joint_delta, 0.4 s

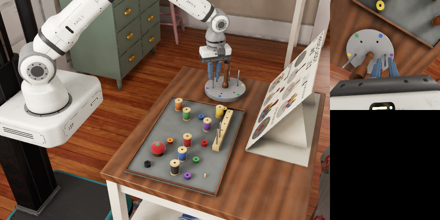R joints -36 44 84 0 52 93, 558 372 858, 0 0 -100, -84 -54 0, 16. Torso joints 451. Base. Camera 841 -811 1595, -31 74 -60, 93 36 -3

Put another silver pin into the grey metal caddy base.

R500489498500512501500 B500500500
